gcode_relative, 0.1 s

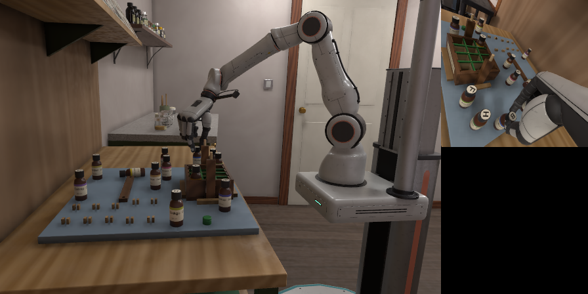R 554 -206 108, 0 0 -100, 79 61 0, 7, tips 22 44 176, 23 83 178, 9 62 99, -14 57 88, -30 57 79. Base. Camera 626 1004 365, -13 -97 -21, -99 13 2

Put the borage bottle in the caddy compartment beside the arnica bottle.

G91 G1 X0.4 Y0.9 Z11.6 A0.0 B0.0 C0.0 S0.0
M100 (middle) 0.0 0.5 -1.8
M100 (ring) 0.0 0.0 -1.4
M100 (little) -0.9 0.8 -1.1
